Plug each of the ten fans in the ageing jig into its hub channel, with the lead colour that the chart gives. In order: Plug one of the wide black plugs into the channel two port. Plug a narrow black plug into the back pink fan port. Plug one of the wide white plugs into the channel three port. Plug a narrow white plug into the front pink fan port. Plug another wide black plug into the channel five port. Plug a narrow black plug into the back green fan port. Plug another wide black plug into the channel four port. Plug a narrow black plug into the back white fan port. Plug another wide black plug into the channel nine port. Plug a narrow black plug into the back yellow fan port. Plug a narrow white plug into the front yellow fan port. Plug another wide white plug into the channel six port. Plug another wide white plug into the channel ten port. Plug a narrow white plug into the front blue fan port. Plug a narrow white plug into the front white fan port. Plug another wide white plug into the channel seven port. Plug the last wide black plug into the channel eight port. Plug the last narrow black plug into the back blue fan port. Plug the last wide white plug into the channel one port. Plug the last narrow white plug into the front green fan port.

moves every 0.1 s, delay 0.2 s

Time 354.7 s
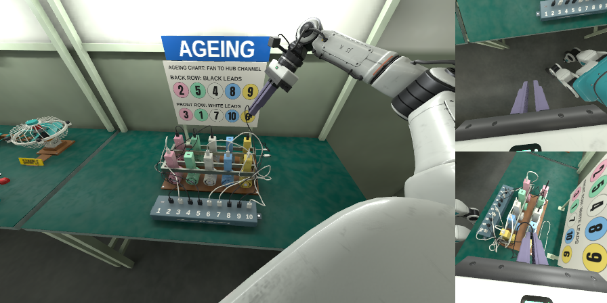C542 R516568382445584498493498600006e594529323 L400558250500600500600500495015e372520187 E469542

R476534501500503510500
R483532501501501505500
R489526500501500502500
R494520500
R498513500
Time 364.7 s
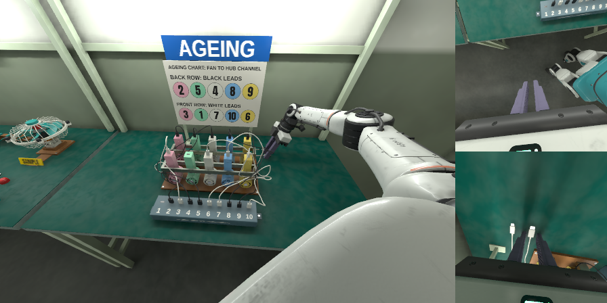C542 R546639399466594499500499400027e580552329 L400558250500600500600500495015e372520187 E469542

hold
R500503500500500500472
hold
hold
hold
hold
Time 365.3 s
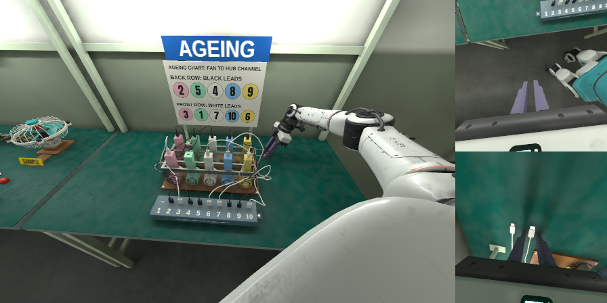C542 R546639400466594500500500400027e580552329 L400558250500600500600500495015e372520187 E469542

hold
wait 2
R505501499
R510499498499501500500
R521495497499505499500
R529490495500509498500
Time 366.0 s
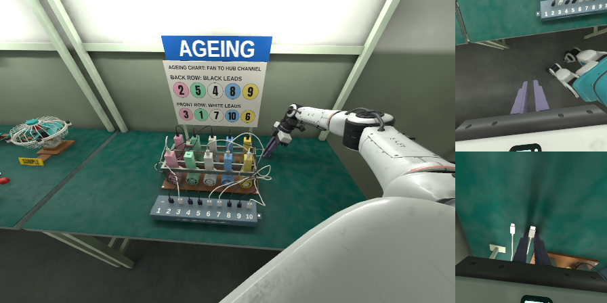C542 R546639399466594500500500400015e580552329 L400558250500600500600500495015e372520187 E469542

R538488492499516495500
R544490489497523493500
R547492484495530491500
R546495478494535489500
R541497470491537488500
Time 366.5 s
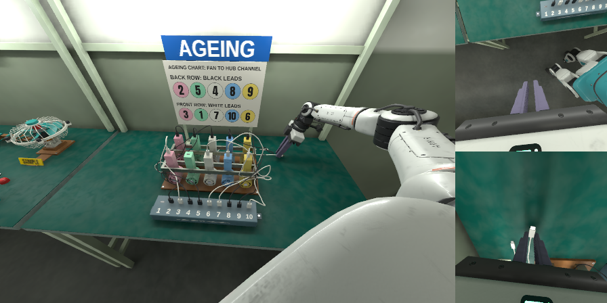C542 R564634396473596505475498403015e595546322 L400558250500600500600500495015e372520187 E469542

R536498464489538488500
R529500460487538489500
R523501456487538491500
R515503453487536493500
R508504451488534495500
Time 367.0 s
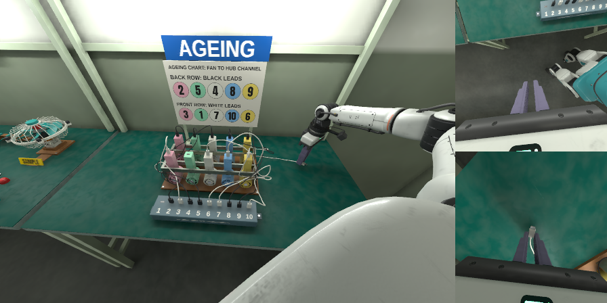C542 R585633378497600498418497443015e607541311 L400558250500600500600500495015e372520187 E469542

R501505451489532497500
R498506454491530499500
R496506461493525500500
R496506469495518500500
R497505481497511500500
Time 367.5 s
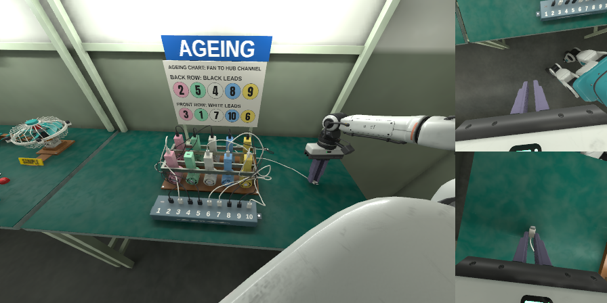C542 R589635352498598478400499504015e615539302 L400558250500600500600500495015e372520187 E469542

R498503490499505500500
R499502496499502500500
hold
hold
R500500500
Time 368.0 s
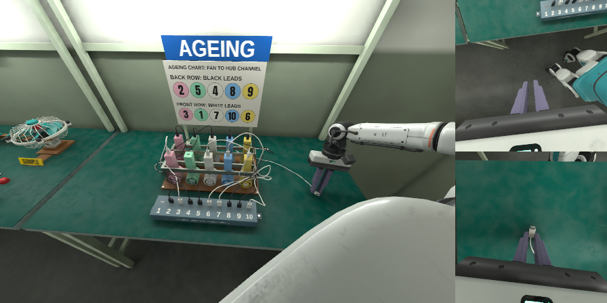C542 R588637342494596475403500524015e617537298 L400558250500600500600500495015e372520187 E469542

R500500500500500500513
hold
hold
hold
R500499500
R500495500
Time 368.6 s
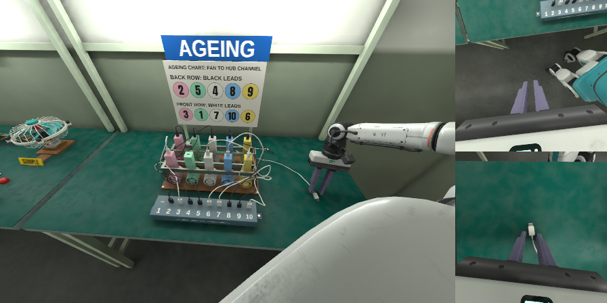C542 R588637342494596474403500524028e617537298 L400558250500600500600500495015e372520187 E469542

R500489501
R502482505
R503477510501498500500
R506477516502493500500
R508480520502487500500
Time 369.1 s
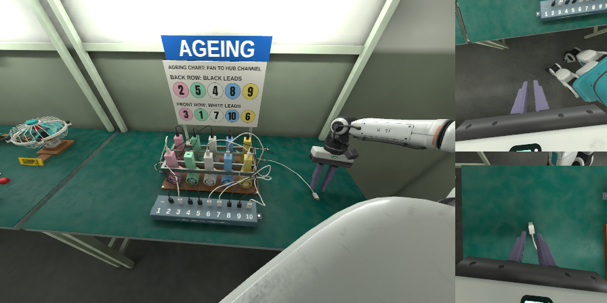C542 R589631344494596475403500524028e618537297 L400558250500600500600500495015e372520187 E469542

R508487521504477500500
R507493520507468500500
R506497517508462501500
R505498513508459502500
R503498512508458504500e506501489 Le500499500
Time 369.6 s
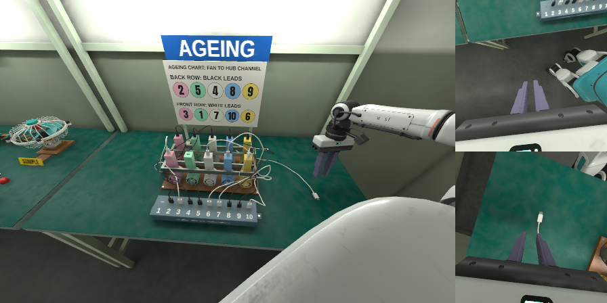C542 R592623354502598483402499481028e617537298 L400558250500600500600500495015e372520187 E469542

R502498511507457505500
R502498511506457506500
R502499510504457506500
R501498510503457505500
R501498508502456504500
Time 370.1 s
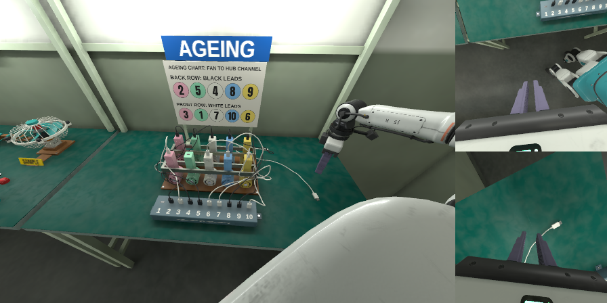C542 R594622361501600498447499415028e619537294 L400558250500600500600500495015e372520187 E469542

R500498505501456506500
R498498501499457507500
R496499497498458509500
R494499493496458511500
R493499490493459511500
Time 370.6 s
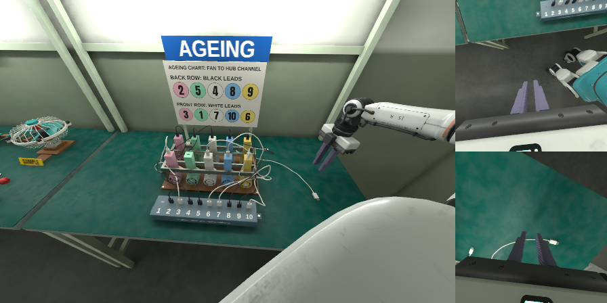C542 R594621363490599496527499404028e619537295 L400558250500600500600500495015e372520187 E469542

R493499489491459511500
R494499488489459510500
R496499487488460508500
R498499488488464505500e478504528
R499499490490470503500e480502522
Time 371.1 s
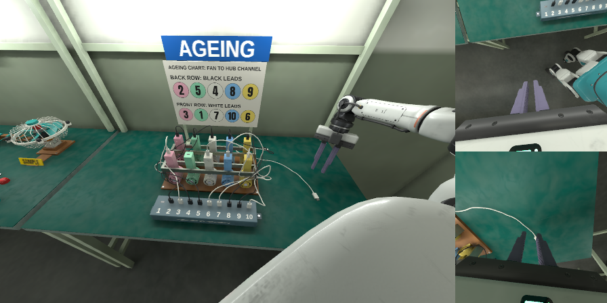C542 R590621357483593469588500452028e613539305 L400558250500600500600500495015e372520187 E469542

R500498494493478502500
R501499496495486500500
hold
R500501499499499500500
hold
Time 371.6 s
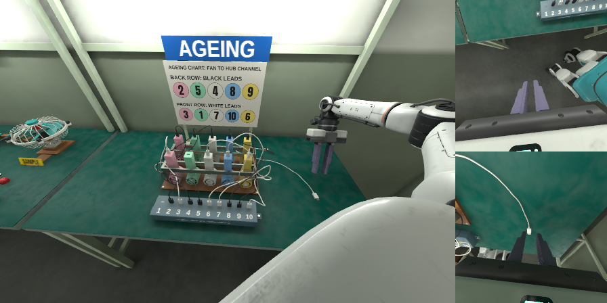C542 R590620354496587450600500493028e603540315 L400558250500600500600500495015e372520187 E469542

R500500500
R500500500
R498505495500498500500
R497511488500496500500
R496519479501494500500
R495525472500493500500
